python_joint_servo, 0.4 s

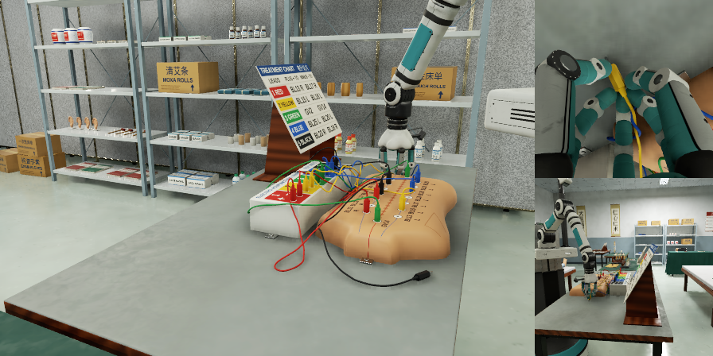R joints -14 52 99 -2 29 -116, 582 123 34, 1 -2 -100, -66 75 -2, 19, tips 0 -34 147, 15 -5 147, 6 8 147, -5 7 148, -15 -5 147. Torso joints 767. Base. Camera -521 894 395, 92 -30 -27, -31 -95 -1
arm.servo_j([-0.238, 0.904, 1.730, -0.038, 0.499, -2.016])
arm.gripper.move(0.019)
arm.move_thumb(0.000, -0.034, 0.147)
arm.move_index(0.015, -0.005, 0.147)
arm.move_middle(0.006, 0.008, 0.147)
arm.move_ring(-0.005, 0.007, 0.148)
arm.move_little(-0.015, -0.005, 0.147)
torso.move(0.767)
base.move(0.000, 0.000, 0.000)

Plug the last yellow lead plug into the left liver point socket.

arm.servo_j([-0.236, 0.884, 1.736, -0.037, 0.512, -2.019])
arm.gripper.move(0.000)
arm.move_thumb(0.000, -0.024, 0.147)
arm.move_index(0.007, -0.003, 0.146)
arm.move_middle(0.000, 0.000, 0.147)
arm.move_ring(0.000, 0.000, 0.148)
arm.move_little(-0.008, -0.003, 0.146)
